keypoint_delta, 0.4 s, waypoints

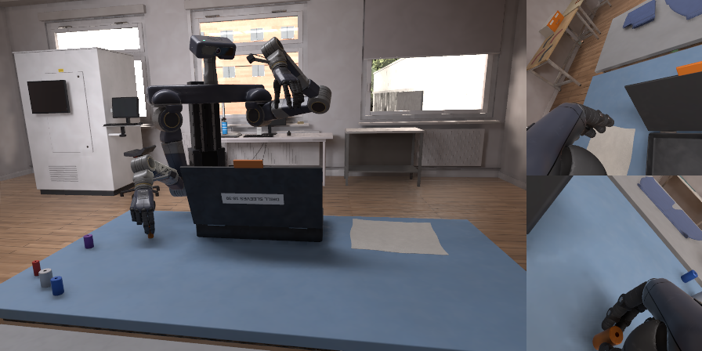R -406 430 1161, 0 100 0, 22 0 -98, 12, tips 15 32 124, 24 59 125, 7 60 125, -10 40 62, -21 39 56. L 73 26 1279, 0 100 0, -41 0 91, 96, tips 15 12 123, 21 -106 124, 4 -106 125, -13 -107 122, -28 -104 102. Base. Camera 470, -1 21 98, 100 3 0

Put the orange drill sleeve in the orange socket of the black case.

R507444505501499487498500512t501511497i499495499m500494498r500500496l500501497 L499500500501500500501500500 B500500500
